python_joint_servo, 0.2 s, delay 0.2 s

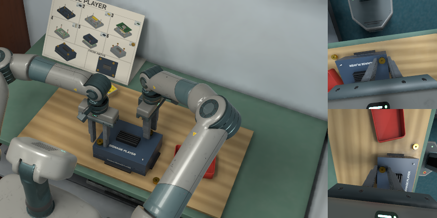R joints 122 14 -124 92 -57 68 156, 617 -55 895, 0 -1 -100, -100 8 0, 38. L joints 102 29 -88 117 -78 92 -90, 498 85 893, 0 0 -100, -2 100 0, 38. Torso joints 542. Base. Camera -455 -482 2214, 65 23 -72, 40 -91 7
right.servo_j([2.137, 0.252, -2.165, 1.611, -1.003, 1.180, 2.730])
right.gripper.move(0.038)
left.servo_j([1.773, 0.510, -1.544, 2.045, -1.357, 1.602, -1.577])
left.gripper.move(0.038)
torso.move(0.542)
base.move(0.000, 0.000, 0.000)

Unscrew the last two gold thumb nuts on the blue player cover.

right.servo_j([2.132, 0.254, -2.165, 1.614, -1.007, 1.173, 2.728])
left.servo_j([1.770, 0.511, -1.546, 2.049, -1.365, 1.599, -1.574])
